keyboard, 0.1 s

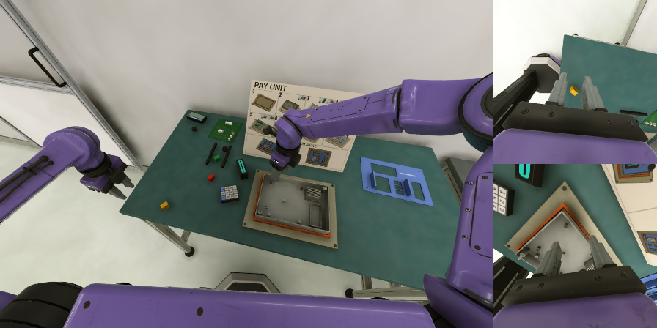R 120 538 361, 0 100 -1, 67 0 75, 54. L -384 515 276, 0 100 0, 23 0 97, 31. Base. Camera 633, 0 81 59, 100 0 0

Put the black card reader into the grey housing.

R> a17 w8 e4
